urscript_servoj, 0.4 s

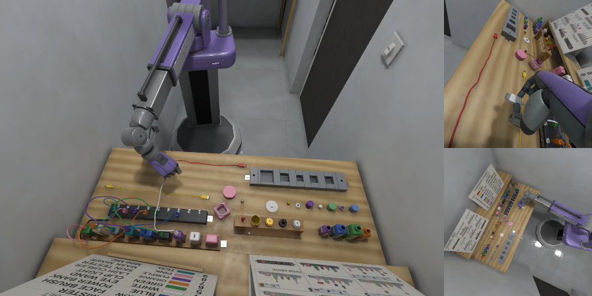R joints 19 81 153 30 -77 -82, 672 -123 84, -8 -10 -99, 53 84 -13, 0, tips 18 34 104, 18 61 105, 7 32 71, -8 28 66, -17 31 57. Torso joints 692. Base. Camera 1110 69 891, -55 3 -83, 9 100 -2
servoj([0.3325, 1.4203, 0.153, 0.5188, -1.3384, -1.4322])
rq_move(255)
set_thumb([0.018, 0.034, 0.104])
set_index([0.018, 0.061, 0.105])
set_middle([0.007, 0.032, 0.071])
set_ring([-0.008, 0.028, 0.066])
set_little([-0.017, 0.031, 0.057])
set_torso([0.692])
set_base([0.000, 0.000, 0.0000])

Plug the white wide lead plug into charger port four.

servoj([0.1765, 1.5249, 0.099, 0.0788, -0.9991, -0.9475])
rq_move(254)
set_thumb([0.018, 0.043, 0.099])
set_index([0.021, 0.051, 0.098])
set_ring([-0.008, 0.029, 0.063])
set_little([-0.016, 0.031, 0.057])
set_base([0.000, 0.000, -0.0002])
